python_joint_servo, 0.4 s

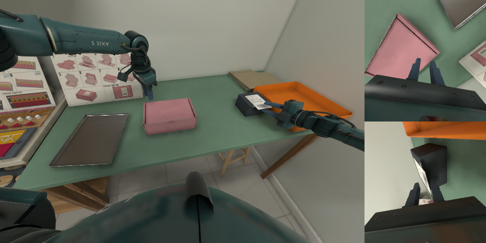R joints 61 70 -82 85 -1 17 -8, 605 -351 84, 81 52 -29, -29 -9 -95, 28. L joints 115 29 -123 78 -70 72 -4, 569 201 142, 11 3 -99, 70 71 10, 25. Torso joints 332. Base. Head 5 46. Camera 110 7 461, 69 6 -72, 9 -100 0
right.servo_j([1.063, 1.222, -1.424, 1.477, -0.010, 0.293, -0.147])
right.gripper.move(0.028)
left.servo_j([2.002, 0.513, -2.146, 1.366, -1.219, 1.261, -0.069])
left.gripper.move(0.025)
torso.move(0.332)
base.move(0.000, 0.000, 0.000)
head.move(0.091, 0.800)

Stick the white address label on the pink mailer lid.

right.servo_j([1.071, 1.223, -1.432, 1.480, -0.020, 0.285, -0.143])
right.gripper.move(0.000)
